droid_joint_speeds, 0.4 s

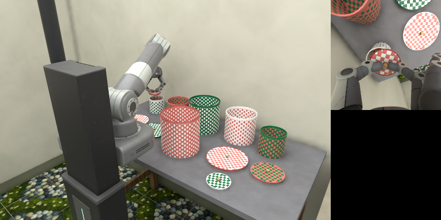R joints -13 63 45 56 -67 89 -126, 667 386 152, -1 0 -100, -87 49 1, 10, tips 0 -19 158, 30 121 161, 0 14 160, -30 118 163. Torso joints 773. Base. Camera -487 -698 718, 69 60 -41, 64 -77 -3

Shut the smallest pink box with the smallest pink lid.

[-0.13, 0.23, -0.09, -0.36, -0.02, 0.05, -0.15, 0.95, 0.000, 0.000, 0.000, 0.000, 0.000, 0.000, 0.000, 0.000, 0.000, 0.000, 0.000, 0.000, 0.000, 0.000, 0.000, 0.000]
